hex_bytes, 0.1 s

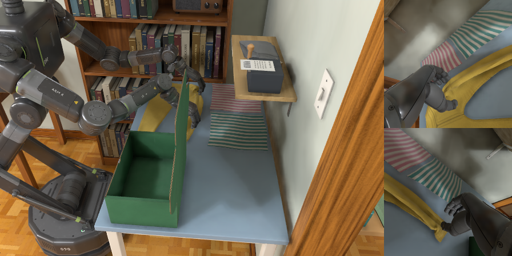R -3 799 1043, 3 100 0, 99 -3 -12, 24, tips 15 27 125, 21 67 126, 4 66 125, -12 67 122, -28 69 110. L 16 811 1312, 3 100 -1, -99 4 10, 56, tips 15 -11 124, 21 -82 126, 4 -82 125, -12 -82 121, -28 -85 109. Base. Camera 1623, 1 62 78, 100 -1 0

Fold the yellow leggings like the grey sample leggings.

800800800800800800BE380080080080080080080080080080080080080080080080981182B8008008006AD800800800800800800800800800800800800800800800800800800
